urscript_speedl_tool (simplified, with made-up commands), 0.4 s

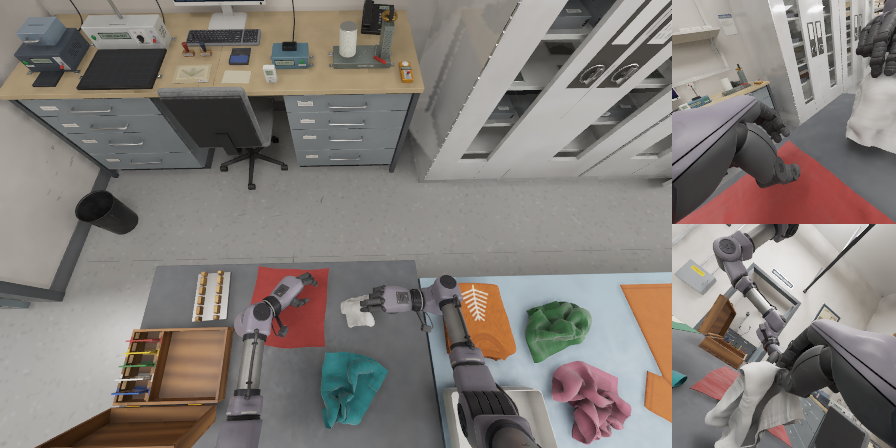R 91 835 94, -81 58 -2, -58 -81 -2, 0, tips 15 42 123, 21 55 125, 5 53 125, -12 43 56, -28 40 51. L -89 887 151, 46 88 10, -39 30 -87, 43, tips 15 -18 124, 23 -76 125, 5 -76 125, -11 -40 66, -27 -37 59. Base. Camera 1777, 0 91 41, 100 0 0

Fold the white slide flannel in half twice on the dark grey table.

right: speedl(in_tool([-0.001, -0.067, -0.022, 0.04, 0.00, 0.00]), a=5)
right: rq_move(255)
right: set_thumb([0.000, 0.000, 0.000])
right: set_index([0.000, 0.000, 0.000])
right: set_middle([0.000, 0.000, 0.000])
right: set_ring([0.000, 0.000, 0.000])
right: set_little([0.000, 0.000, 0.000])
left: speedl(in_tool([0.000, 0.000, 0.000, 0.00, 0.00, 0.00]), a=5)
left: rq_move(141)
left: set_thumb([0.000, 0.000, 0.000])
left: set_index([0.000, 0.000, 0.000])
left: set_middle([0.000, 0.000, 0.000])
left: set_ring([0.000, 0.000, 0.000])
left: set_little([0.000, 0.000, 0.000])
set_base([0.000, 0.000, 0.000])
